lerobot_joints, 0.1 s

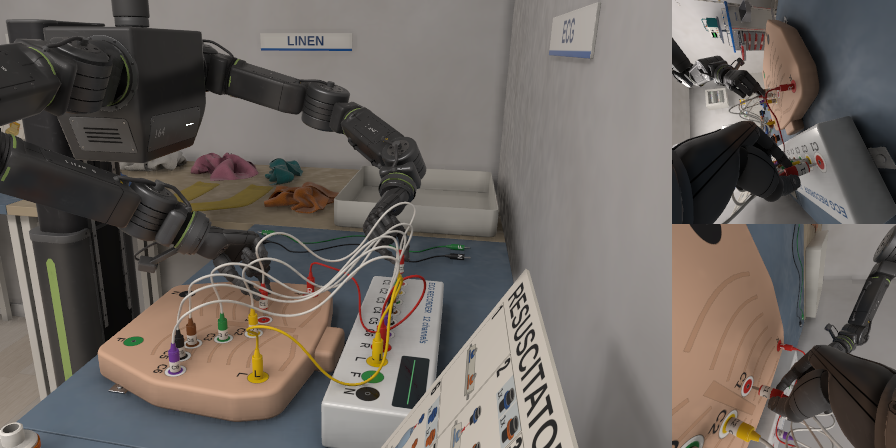R joints 66 91 -111 139 -20 -29 27, 391 -277 88, 70 -27 -66, 35 94 -2, 2, tips 14 28 105, 13 49 105, 6 37 56, -9 35 50, -18 34 45. L joints 76 7 -96 57 -41 43 40, 577 -142 107, 51 -58 -64, 77 63 4, 4, tips 14 -26 104, 14 -47 105, 5 -37 56, -8 -35 50, -18 -34 45. Torso joints 729. Base. Camera 662 -994 431, -21 93 -30, 98 22 0
{"right_j1.pos": 65.9, "right_j2.pos": 91.0, "right_j3.pos": -111.2, "right_j4.pos": 138.7, "right_j5.pos": -20.3, "right_j6.pos": -28.7, "right_j7.pos": 27.3, "right_grip.pos": 3, "right_thumb_x.pos": 14.1, "right_thumb_y.pos": 28.0, "right_thumb_z.pos": 104.7, "right_index_x.pos": 13.3, "right_index_y.pos": 49.3, "right_index_z.pos": 105.4, "right_middle_x.pos": 5.8, "right_middle_y.pos": 36.6, "right_middle_z.pos": 55.7, "right_ring_x.pos": -8.7, "right_ring_y.pos": 35.2, "right_ring_z.pos": 49.6, "right_little_x.pos": -17.9, "right_little_y.pos": 33.9, "right_little_z.pos": 45.0, "left_j1.pos": 75.5, "left_j2.pos": 6.9, "left_j3.pos": -95.7, "left_j4.pos": 57.0, "left_j5.pos": -41.4, "left_j6.pos": 42.6, "left_j7.pos": 40.1, "left_grip.pos": 5, "left_thumb_x.pos": 13.7, "left_thumb_y.pos": -25.6, "left_thumb_z.pos": 104.4, "left_index_x.pos": 13.6, "left_index_y.pos": -47.0, "left_index_z.pos": 105.2, "left_middle_x.pos": 5.5, "left_middle_y.pos": -37.4, "left_middle_z.pos": 55.7, "left_ring_x.pos": -8.5, "left_ring_y.pos": -35.1, "left_ring_z.pos": 50.0, "left_little_x.pos": -18.2, "left_little_y.pos": -34.0, "left_little_z.pos": 45.4, "t1.pos": 729.3, "forward.pos": 0.0, "left.pos": 0.0, "turn_left.pos": 0.0}

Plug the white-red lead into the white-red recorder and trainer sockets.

{"right_j1.pos": 65.4, "right_j2.pos": 90.4, "right_j3.pos": -111.6, "right_j4.pos": 138.1, "right_j5.pos": -22.0, "right_j6.pos": -28.8, "right_j7.pos": 28.6, "right_grip.pos": 0, "right_thumb_x.pos": 15.1, "right_thumb_y.pos": 34.4, "right_thumb_z.pos": 102.5, "right_index_x.pos": 14.3, "right_index_y.pos": 43.7, "right_index_z.pos": 103.4, "right_middle_x.pos": 5.8, "right_middle_y.pos": 36.6, "right_middle_z.pos": 55.8, "right_ring_x.pos": -8.9, "right_ring_y.pos": 35.1, "right_ring_z.pos": 49.0, "right_little_x.pos": -17.4, "right_little_y.pos": 33.8, "right_little_z.pos": 45.0, "left_j1.pos": 75.3, "left_j2.pos": 6.7, "left_j3.pos": -96.0, "left_j4.pos": 56.8, "left_j5.pos": -41.8, "left_j6.pos": 42.0, "left_j7.pos": 39.6, "left_grip.pos": 0, "left_thumb_x.pos": 14.2, "left_thumb_y.pos": -30.8, "left_thumb_z.pos": 103.2, "left_index_x.pos": 14.4, "left_index_y.pos": -41.9, "left_index_z.pos": 103.5, "left_middle_x.pos": 5.5, "left_middle_y.pos": -37.4, "left_middle_z.pos": 55.0, "left_ring_x.pos": -8.5, "left_ring_y.pos": -35.1, "left_ring_z.pos": 50.1, "left_little_x.pos": -17.5, "left_little_y.pos": -34.0, "left_little_z.pos": 44.8, "t1.pos": 729.3, "forward.pos": 0.0, "left.pos": 0.0, "turn_left.pos": 0.0}
